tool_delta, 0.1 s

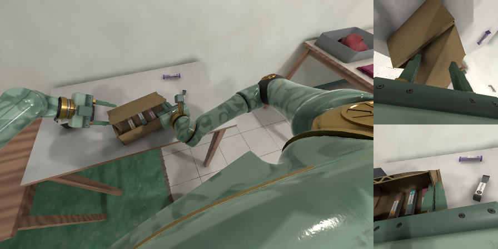R -96 426 381, -51 26 82, 85 0 53, 2. L -294 417 317, 60 71 37, 13 -54 83, 58. Base. Camera 537, 0 84 54, 100 0 0

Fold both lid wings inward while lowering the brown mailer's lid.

R499500500500499500498 L503495511500500500499 B500500500
